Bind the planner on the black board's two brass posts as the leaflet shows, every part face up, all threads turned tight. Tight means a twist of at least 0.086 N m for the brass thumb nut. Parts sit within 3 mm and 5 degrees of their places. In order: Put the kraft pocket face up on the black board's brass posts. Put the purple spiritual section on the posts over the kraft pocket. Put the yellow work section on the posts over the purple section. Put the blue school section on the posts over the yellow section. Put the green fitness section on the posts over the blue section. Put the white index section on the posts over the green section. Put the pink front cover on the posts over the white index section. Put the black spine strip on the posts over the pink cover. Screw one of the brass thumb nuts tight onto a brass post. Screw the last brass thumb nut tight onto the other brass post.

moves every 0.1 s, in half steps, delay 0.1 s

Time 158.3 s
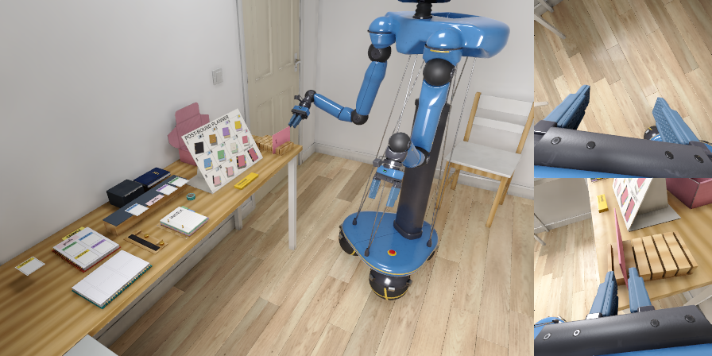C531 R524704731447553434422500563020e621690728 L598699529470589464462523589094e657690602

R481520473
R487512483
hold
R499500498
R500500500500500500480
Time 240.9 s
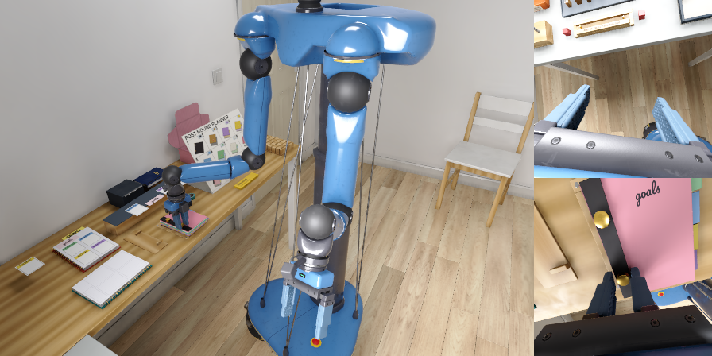C531 R405723532500600500558500582025e478665564 L512673376484589457434523572094e544664465

hold
R500500500500456500500
R500500500500412500500
R500500500500400500500
R500500500500406500500
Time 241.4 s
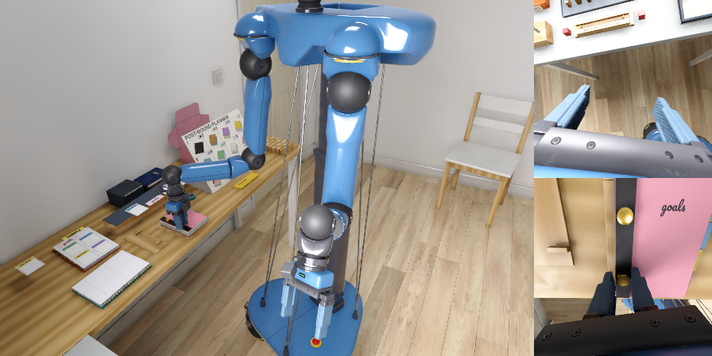C531 R404723532500600500524500597025e478665564 L512673376484589457434523572094e544664465

R501500502500440500500
hold
hold
R500498500500500500475
hold
hold
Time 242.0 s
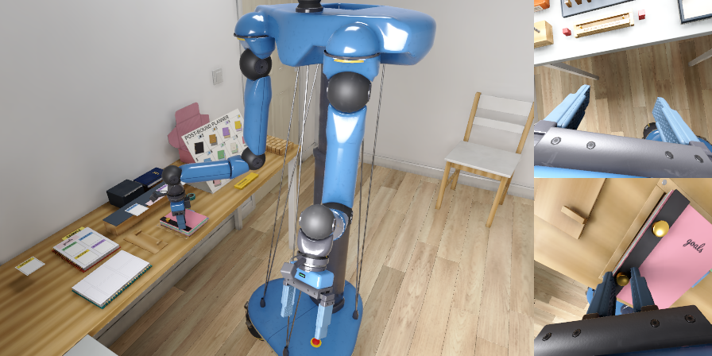C531 R405723532500600500479500598025e478665564 L512673376484589457434523572094e544664465

hold
R500500500
hold
R500500500500508500500
R500500500500544500500
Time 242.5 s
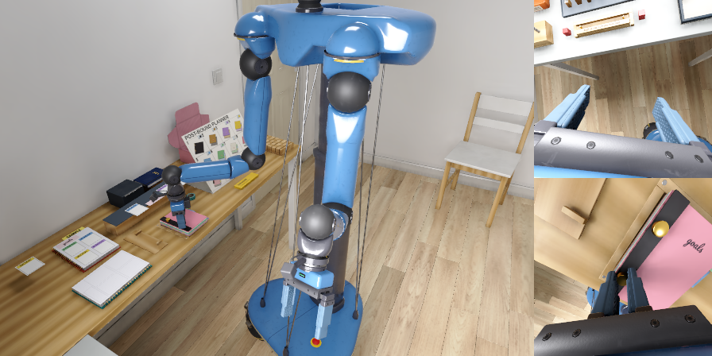C531 R405723532500600500480500598017e478665564 L512673376484589457434523572094e544664465

R500500500500582500500
R500500500500598500500
R500500500500602500500
R500500500500602500500
R500500500500602500500
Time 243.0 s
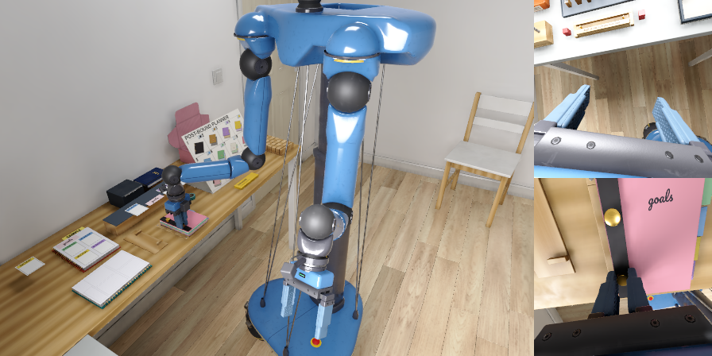C531 R405723532500600500557500582017e478665564 L512673376484589457434523572094e544664465

R500500500500602500500
R500500500500602500500
R500500500500602500500
R500500500500604500500
R500500500500604500500
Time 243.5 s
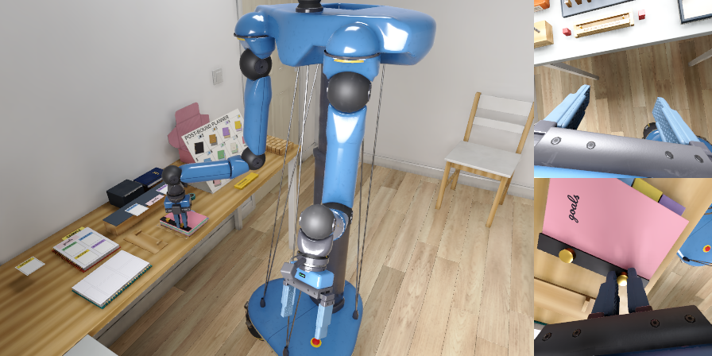C531 R405723532500600500600500498017e478665564 L512673376484589457434523572094e544664465

R500500500500602500500
R500500500500602500500
R500500500500602500500
R500500500500602500500
R500500500500604500500
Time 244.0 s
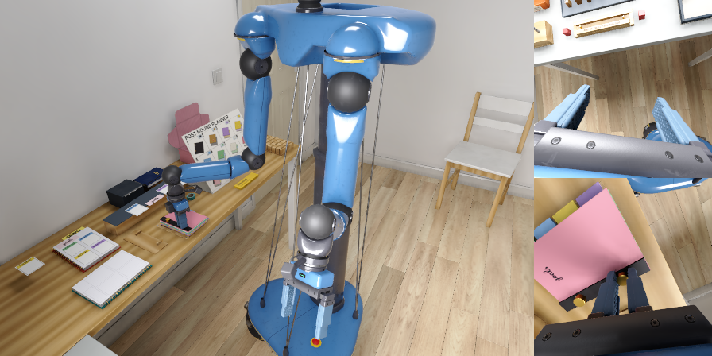C531 R405723532500600500554500416017e478665564 L512673376484589457434523572094e544664465

R500500500500604500500
R500500500500602500500
R500500500500602500500
R500500500500602500500
R500500500500602500500
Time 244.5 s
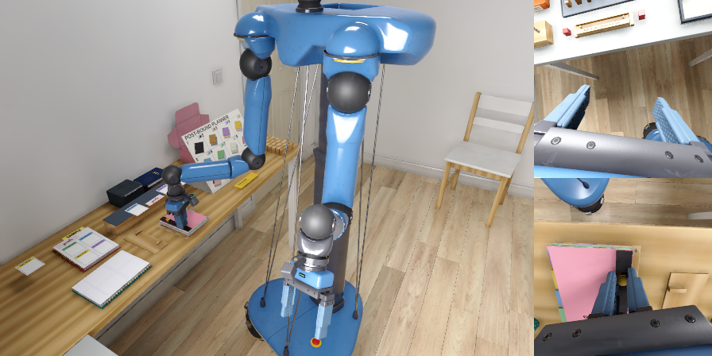C531 R405723532500600500460500409017e478665564 L512673376484589457434523572094e544664465

R500500500500602500500
R500500500500602500500
R500500500500604500500
R500500500500604500500
R500500500500602500500
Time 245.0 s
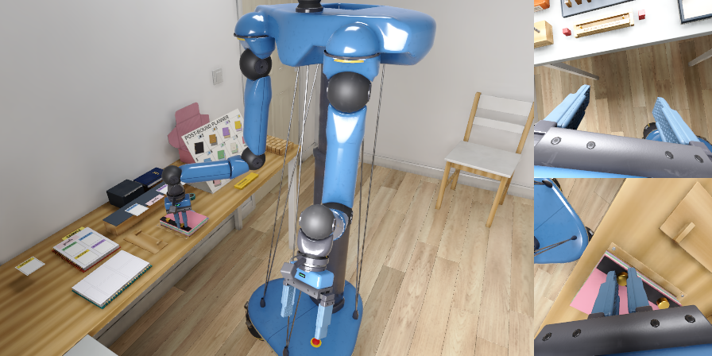C531 R405723532500600500401500483017e478665564 L512673376484589457434523572094e544664465

R500500500500602500500
R500500500500602500500
R500500500500602500500
R500500500500594500510
R500500500500558500508
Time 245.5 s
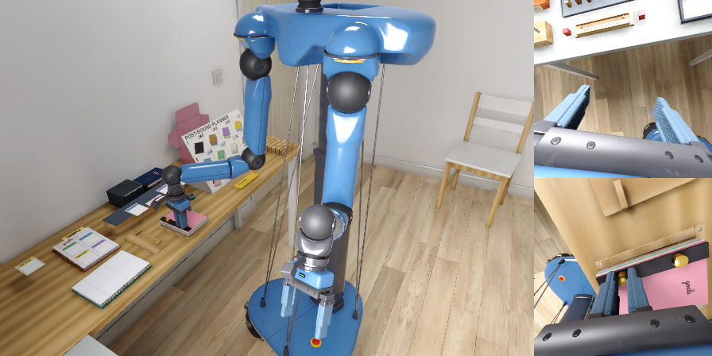C531 R405723532500600500430500572017e478665564 L512673376484589457434523572094e544664465

R500500500500520500500
R500500500500504500500
R500500500500494500500
R500500500500456500500
R500500500500416500500
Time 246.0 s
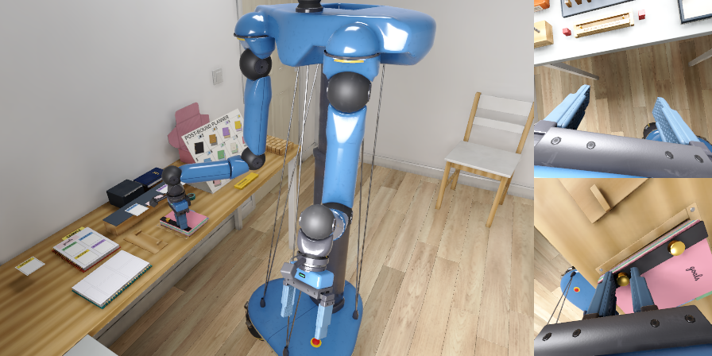C531 R405723532500600500439500579025e478665564 L512673376484589457434523572094e544664465

R500498500500400500500
R500498500500398500500
R500500500500398500500
R500500500500398500500
R501500502500398500500
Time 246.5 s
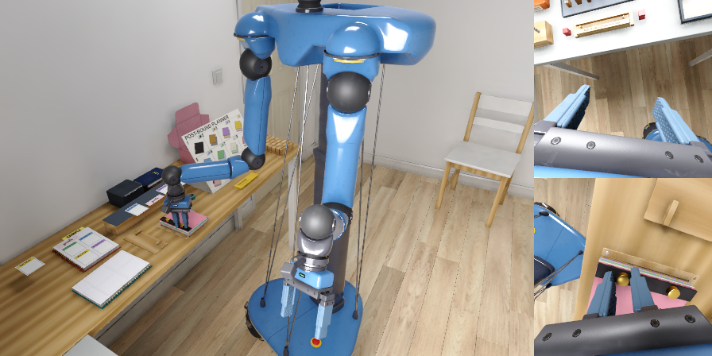C531 R404723532500600500400500496025e478665564 L512673376484589457434523572094e544664465

R501500502500398500500
R500500500500398500500
R500498500500398500500
R500498500500396500500
R500500500500396500500
